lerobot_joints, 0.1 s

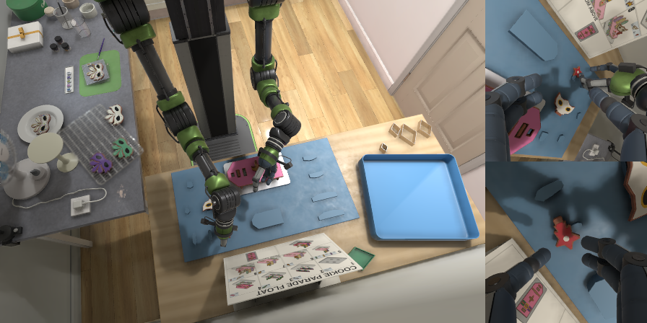R joints -17 37 59 -25 -66 -137, 720 -70 80, -2 1 -100, -93 37 2, 36, tips 0 -27 146, 12 26 147, -12 26 147. L joints -1 3 116 52 -59 124, 605 89 211, 52 -35 -78, 45 -66 60, 56, tips 0 37 145, 12 -36 147, -12 -36 146. Torso joints 703. Base. Camera 904 -37 1172, -38 8 -92, 23 97 -1
{"right_j1.pos": -16.9, "right_j2.pos": 37.1, "right_j3.pos": 58.8, "right_j4.pos": -25.5, "right_j5.pos": -65.7, "right_j6.pos": -136.9, "right_grip.pos": 28, "right_thumb_x.pos": 0.0, "right_thumb_y.pos": -27.1, "right_thumb_z.pos": 145.9, "right_index_x.pos": 11.5, "right_index_y.pos": 25.9, "right_index_z.pos": 146.7, "right_middle_x.pos": -11.5, "right_middle_y.pos": 25.9, "right_middle_z.pos": 146.8, "left_j1.pos": -1.2, "left_j2.pos": 2.7, "left_j3.pos": 116.1, "left_j4.pos": 52.2, "left_j5.pos": -58.8, "left_j6.pos": 123.5, "left_grip.pos": 44, "left_thumb_x.pos": 0.0, "left_thumb_y.pos": 36.8, "left_thumb_z.pos": 145.5, "left_index_x.pos": 11.5, "left_index_y.pos": -36.4, "left_index_z.pos": 146.7, "left_middle_x.pos": -11.5, "left_middle_y.pos": -35.6, "left_middle_z.pos": 146.3, "t1.pos": 702.8, "forward.pos": 0.0, "left.pos": 0.0, "turn_left.pos": 0.0}

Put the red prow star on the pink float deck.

{"right_j1.pos": -16.9, "right_j2.pos": 37.2, "right_j3.pos": 58.0, "right_j4.pos": -25.6, "right_j5.pos": -65.1, "right_j6.pos": -136.5, "right_grip.pos": 28, "right_thumb_x.pos": 0.0, "right_thumb_y.pos": -27.2, "right_thumb_z.pos": 145.9, "right_index_x.pos": 11.5, "right_index_y.pos": 26.0, "right_index_z.pos": 146.6, "right_middle_x.pos": -11.5, "right_middle_y.pos": 26.0, "right_middle_z.pos": 146.8, "left_j1.pos": -1.2, "left_j2.pos": 2.7, "left_j3.pos": 116.1, "left_j4.pos": 52.1, "left_j5.pos": -58.8, "left_j6.pos": 123.6, "left_grip.pos": 44, "left_thumb_x.pos": 0.0, "left_thumb_y.pos": 37.1, "left_thumb_z.pos": 145.5, "left_index_x.pos": 11.5, "left_index_y.pos": -36.5, "left_index_z.pos": 146.7, "left_middle_x.pos": -11.5, "left_middle_y.pos": -35.1, "left_middle_z.pos": 146.4, "t1.pos": 702.8, "forward.pos": 0.0, "left.pos": 0.0, "turn_left.pos": 0.0}
